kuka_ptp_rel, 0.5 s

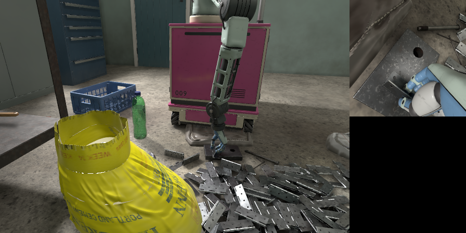R joints -23 103 -4 88 -39 -17 -35, 639 51 45, 6 -50 -86, -10 86 -51, 0, tips 13 36 102, 18 46 104, 4 47 104, -10 55 101, -24 48 92. Camera 1603 122 599, -89 -25 -38, -27 96 0

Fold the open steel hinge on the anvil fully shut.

PTP_REL {A1 18.64, A2 -1.87, A3 9.08, A4 3.58, A5 -22.05, A6 -5.24, A7 0.18}
GRIP(4.4)
SET_thumb({thumb_x -1.1, thumb_y -7.0, thumb_z 4.2})
SET_index({index_x 0.3, index_y 3.5, index_z 2.8})
SET_middle({middle_x -0.2, middle_y 1.5, middle_z 2.2})
SET_ring({ring_x 0.0, ring_y -1.7, ring_z 1.0})
SET_little({little_x 0.9, little_y -3.3, little_z 0.0})
